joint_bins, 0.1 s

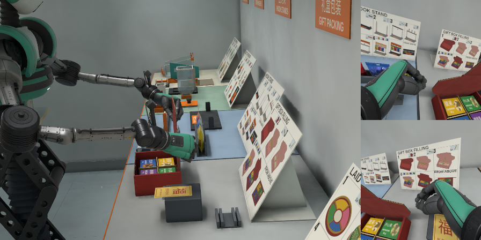R joints 22 57 -37 92 91 -27 26, 536 -225 182, 12 76 -64, 99 -15 0, 0, tips 15 40 124, 24 51 125, 6 51 125, -10 40 66, -21 39 60. L joints 22 55 -36 92 88 -28 27, 536 209 175, 10 -76 -64, -99 -13 1, 0, tips 15 -40 124, 23 -49 125, 6 -50 125, -10 -41 61, -21 -39 55. Torso joints 405. Base. Camera 426 -1728 697, 6 96 -26, 99 -8 -6

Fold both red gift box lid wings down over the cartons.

128 128 128 128 128 128 128 0 128 132 127 128 126 127 128 126 127 128 128 127 128 128 127 128 128 128 128 128 128 128 1 128 128 128 128 128 128 128 128 128 128 128 128 128 128 128 128 128 128 128
